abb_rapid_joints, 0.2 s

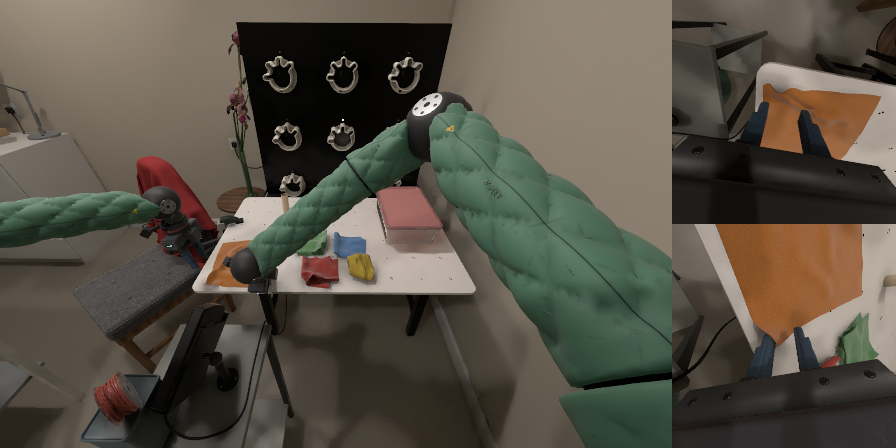R joints 104 -5 -126 104 -123 61 35, 669 245 29, 55 6 -84, 84 -1 55, 27. L joints 102 72 -116 110 -85 70 124, 682 460 89, 0 -14 -99, 100 -2 0, 40. Torso joints 642. Base. Head 2 36. Camera 150 11 636, 80 3 -60, 4 -100 1
T_ROB_R: MoveAbsJ [103.9,-5.3,-125.9,104.1,-122.5,61.4,34.8], vmax, fine, tool0;
T_ROB_R: g_MoveTo 26.9;
T_ROB_L: MoveAbsJ [101.8,72.0,-116.2,110.0,-85.2,69.8,124.2], vmax, fine, tool0;
T_ROB_L: g_MoveTo 39.9;
Set_torso [642.3];
Set_base [0.0,0.0,0.0];
Set_head [2.0,36.1];

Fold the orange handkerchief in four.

T_ROB_R: MoveAbsJ [104.7,-5.2,-125.1,105.9,-122.0,62.4,35.6], vmax, fine, tool0;
T_ROB_R: g_MoveTo 29.9;
T_ROB_L: MoveAbsJ [101.6,70.3,-116.3,108.9,-86.4,70.2,127.1], vmax, fine, tool0;
T_ROB_L: g_MoveTo 44.4;
Set_head [1.9,36.0];
